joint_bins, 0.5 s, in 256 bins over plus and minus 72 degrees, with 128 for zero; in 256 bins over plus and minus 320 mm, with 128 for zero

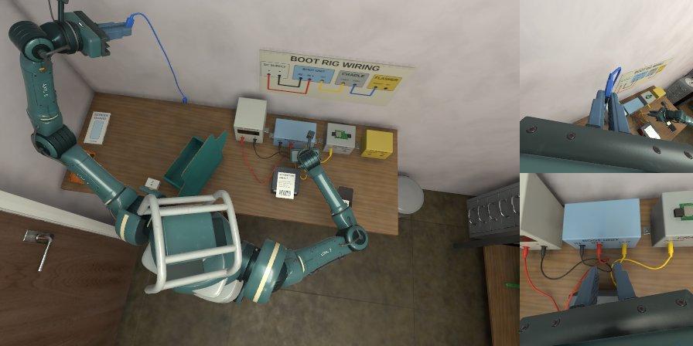R joints 67 46 -67 104 -120 70 28, 553 -163 165, 48 24 -84, 45 -89 1, 25. L joints 154 54 -91 69 -71 89 4, 439 349 722, 82 -31 -48, -36 -93 -1, 8. Torso joints 457. Base. Camera 39 -193 1322, 29 12 -95, 40 -92 0

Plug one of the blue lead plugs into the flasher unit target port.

128 128 128 128 128 128 128 57 130 111 150 132 114 123 156 0 128 128 128 128
